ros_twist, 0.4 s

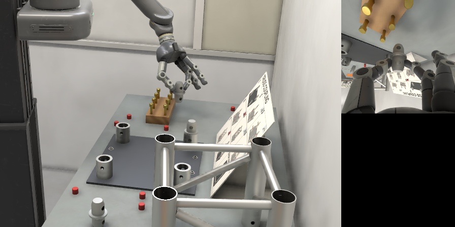R 477 199 152, 21 -57 -79, 94 33 1, 27, tips 0 -26 175, 30 95 177, 0 24 177, -30 95 177. Base. Camera 237 -1446 775, 12 91 -41, 99 -11 4

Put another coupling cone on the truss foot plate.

twist: {linear: {x: -0.171, y: -0.148, z: 0.025}, angular: {x: 0.01, y: 0.01, z: -0.50}}
gripper: {position: 0.012}
thumb: {thumb_x: 0.000, thumb_y: 0.000, thumb_z: 0.000}
index: {index_x: 0.000, index_y: 0.000, index_z: 0.000}
middle: {middle_x: 0.000, middle_y: 0.000, middle_z: 0.000}
ring: {ring_x: 0.000, ring_y: 0.000, ring_z: 0.000}
cmd_vel: {linear: {x: 0.000, y: 0.000}, angular: {z: 0.000}}
